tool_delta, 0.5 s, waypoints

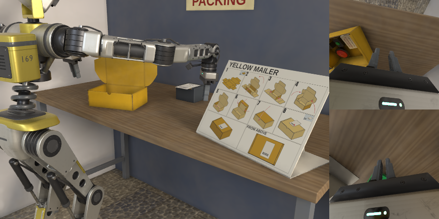R 178 362 1379, -8 100 -2, -10 1 100, 11. L -446 299 1605, 16 98 14, -68 0 74, 26. Base. Camera 438, 0 29 96, 100 1 0

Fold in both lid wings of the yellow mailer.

R555553491471520422490 L466516498518473519517 B500500500
